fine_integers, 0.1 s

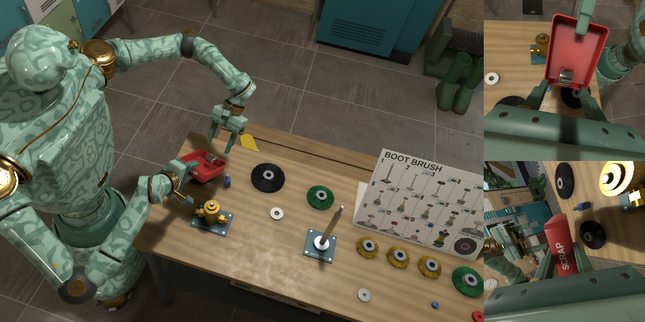R 440 88 984, 22 81 -55, -15 -53 -84, 34. L 483 211 986, -15 -53 -83, -96 27 0, 62. Base. Camera 741 -522 1994, -13 56 -82, 95 31 6
44041,8823,98411,-21320,2885,-1545,3404,48261,21150,98553,15890,-20956,4793,6172,0,0,0

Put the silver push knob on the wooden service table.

43998,8906,98461,-21298,2876,-1557,2479,48233,21235,98562,15886,-20950,4813,6172,115,-183,-15
